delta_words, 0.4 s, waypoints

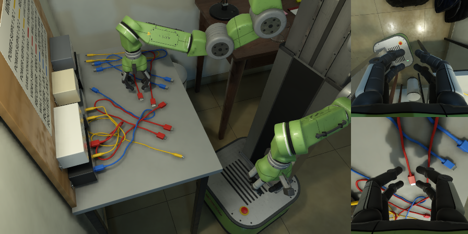R -151 794 810, 0 100 0, 99 0 10, 28, tips 18 -22 146, 18 22 146, -18 22 146, -18 -22 147. L 274 791 371, -1 100 0, -98 0 -20, 20, tips 18 18 147, 18 -18 147, -18 -18 147, -18 18 147. Base. Camera 841, 0 78 63, 100 0 0

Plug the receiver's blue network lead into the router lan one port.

R left 37 up 21 near 1 cw 31 open 1t500500500i500500500m500501500r500499500 L right 0 open 1t500499500i500499501m500500500r500501500 B500500500
